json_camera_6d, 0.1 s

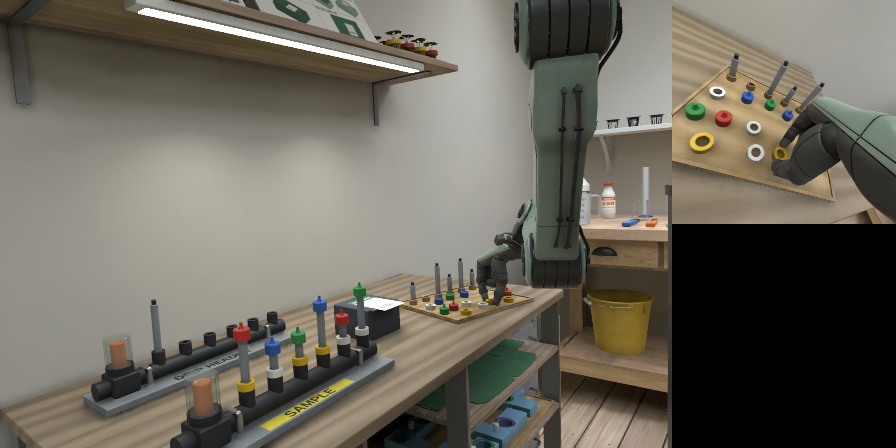R 421 198 1319, -4 99 10, -35 -10 93, 11, tips 19 35 148, 20 78 150, 8 52 89, -13 49 80. Base. Camera 378, -6 -99 -10
{"arm": {"position": [0.421, 0.198, 1.319], "rotation": [-0.936, 0.000, -0.351, -0.350, -0.103, 0.931], "gripper": 0.011, "thumb": [0.019, 0.035, 0.148], "index": [0.020, 0.078, 0.150], "middle": [0.008, 0.052, 0.089], "ring": [-0.013, 0.049, 0.080]}, "base": [0.000, 0.000, 0.000]}

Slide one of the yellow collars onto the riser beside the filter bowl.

{"arm": {"position": [0.421, 0.196, 1.319], "rotation": [-0.936, 0.000, -0.351, -0.349, -0.103, 0.931], "gripper": 0.011, "thumb": [0.019, 0.033, 0.148], "index": [0.020, 0.079, 0.150], "middle": [0.008, 0.052, 0.090], "ring": [-0.013, 0.049, 0.079]}, "base": [0.000, 0.000, 0.000]}
